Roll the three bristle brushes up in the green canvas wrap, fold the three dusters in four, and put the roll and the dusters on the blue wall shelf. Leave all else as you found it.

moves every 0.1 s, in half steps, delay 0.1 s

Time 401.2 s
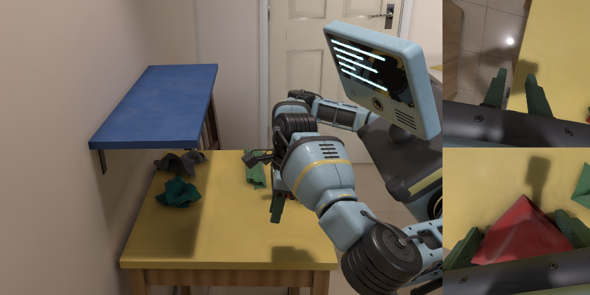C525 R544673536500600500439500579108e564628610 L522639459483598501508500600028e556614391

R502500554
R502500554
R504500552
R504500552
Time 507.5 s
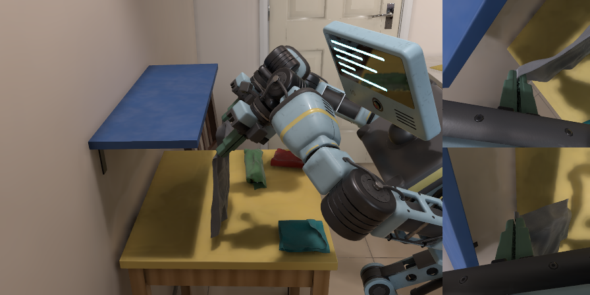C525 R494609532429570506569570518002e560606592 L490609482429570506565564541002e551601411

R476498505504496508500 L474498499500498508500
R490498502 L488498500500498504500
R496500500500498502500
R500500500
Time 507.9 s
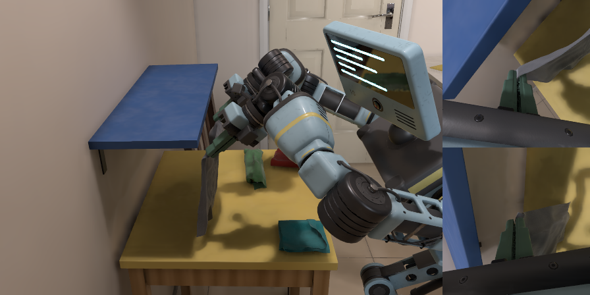C525 R490609533426567506567572521002e560606592 L486609482426567505562566542002e550602412

hold
hold
hold
hold
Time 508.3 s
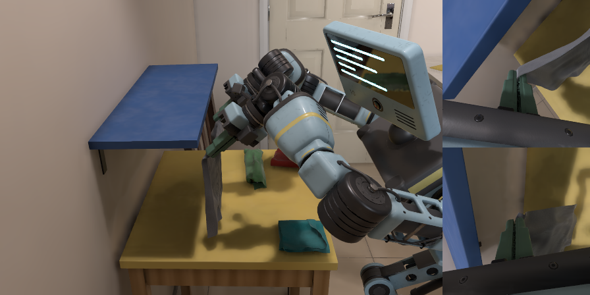C525 R490609533426567505566572521002e560606593 L487609482426567505562566542002e550602412

hold
hold
hold
hold
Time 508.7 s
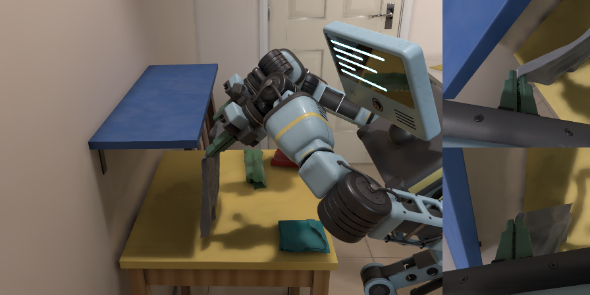C525 R490609533426567506566572521002e560606593 L487609482426567505562566542002e550602412

hold
hold
hold
hold
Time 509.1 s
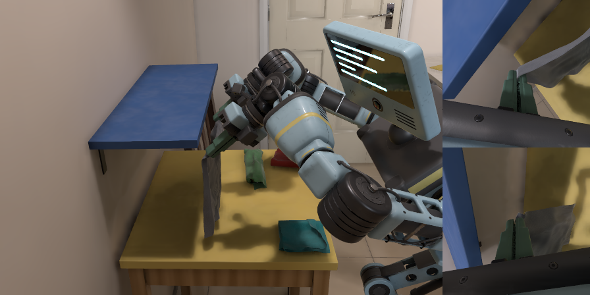C525 R490609533426567506566572521002e560606593 L487609482426567505562566542002e550602412

hold
hold
hold
hold
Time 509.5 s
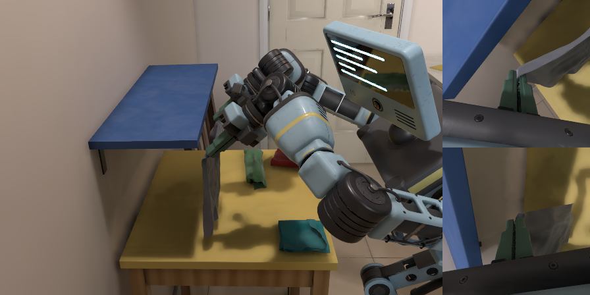C525 R490609533426567506566572521002e560606593 L487609482426567505562566542002e550602412

hold
hold
hold
hold
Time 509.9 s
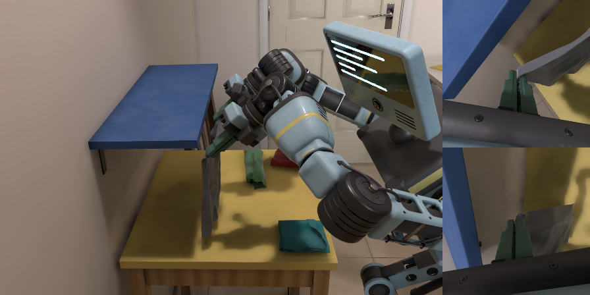C525 R490609533426567506566572521002e560606593 L487609482426567505562566542002e550602412

hold
hold
hold
hold
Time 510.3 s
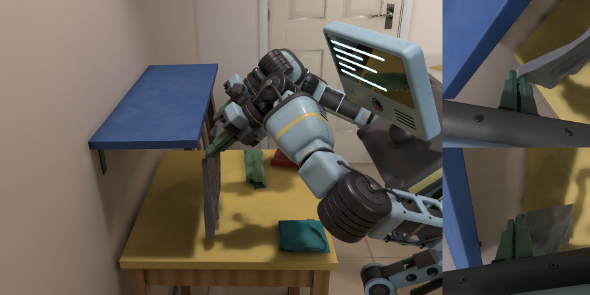C525 R490609533426567506566572521002e560606593 L487609482426567505562566542002e550602412

hold
hold
hold
hold
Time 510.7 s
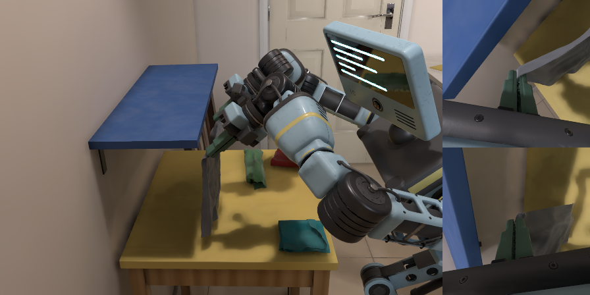C525 R490609533426567506566572521002e560606593 L487609482426567505562566542002e550602412

R506510498498502500500 L506510498498504500500
R514520497496504498500 L514522497494506498500
R524532497494506494500 L524532497492506494500
R534538497494504490500 L534538499494506490500
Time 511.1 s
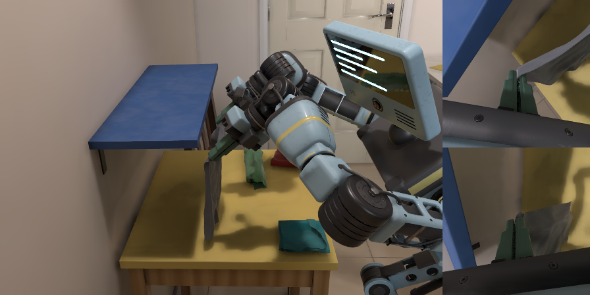C525 R493613532427568506568571517002e560608594 L489613482427568505565566538002e550603410

R544544496498502488500 L544544498496504488500
R550546496499500484500 L550546496497500484500
R554548496499500482500 L554548496497500482500
R554550496497500480500 L554550496499500480500e503508484
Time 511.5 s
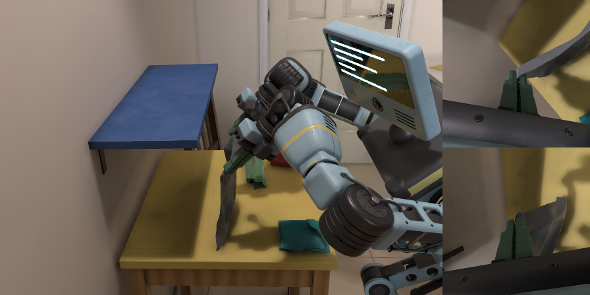C525 R502621532434575505574565516002e560611596 L498621481434575505571561535002e550606407

R552552496499500478500e509498516 L552552496499500480500
R550552496499500478500e509494514 L550552496499500478500
R548552496499500478500e502508510 L548556498497500476500
R546556496497500476500e502506508 L546556496497500476500
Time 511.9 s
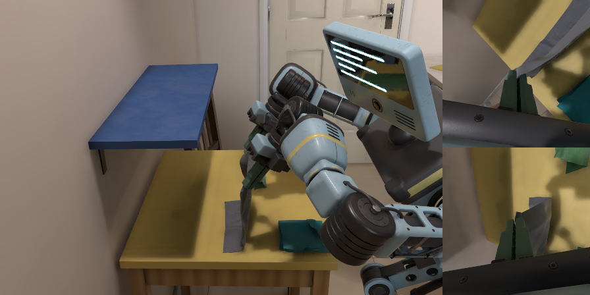C525 R515634531447585504584552515002e561613599 L511634480447585504580548535002e550609405

R544560496499500476500e506500512 L544560496497500476500
R544556496499500476500e502506508 L544556496499500478500
R540552496497500478500e496522506 L538552496499500478500
R532538497497500482500e496518504 L532540499499500482500
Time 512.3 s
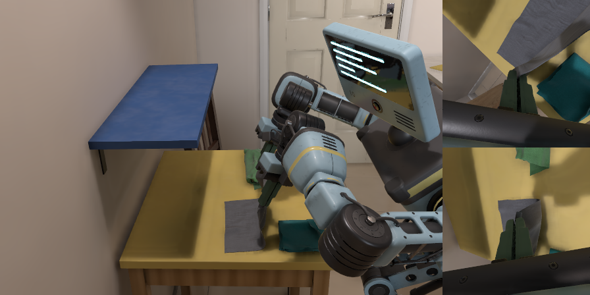C525 R524646530462593503592537514002e561615601 L520646479462592503587535534002e549614403

R524532497499500486500 L526532499499500486500
R516522497500500490500 L518522499500500490500
R508510500
L502502500
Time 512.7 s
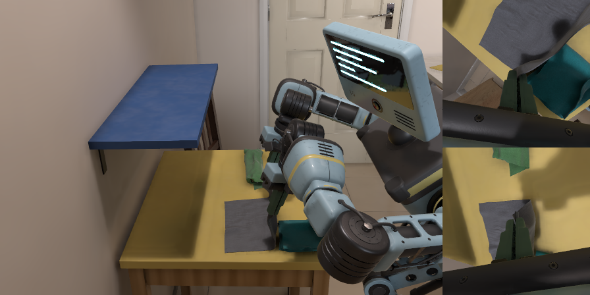C525 R528651530469595503594530514002e561617601 L524651479469595502590528534002e548616403

hold
hold
hold
L500500500500502498500
R494498496500500498500 L496500498498504498500
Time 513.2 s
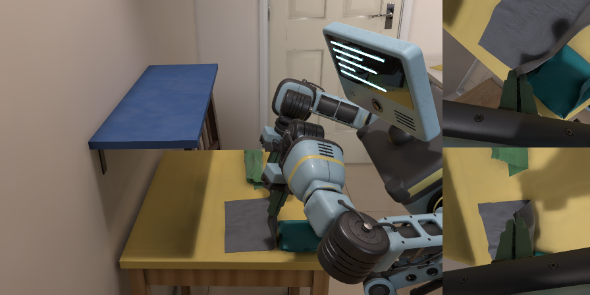C525 R528651530469595502594530514002e561617601 L524651479469595502590528534002e548616403

R486494493500502496500 L492500494498506496500
R476494491498502494500 L486500491498508494500
R468494491498504492500 L480498489498510492500
R462498492498504492500 L474500491496510492500
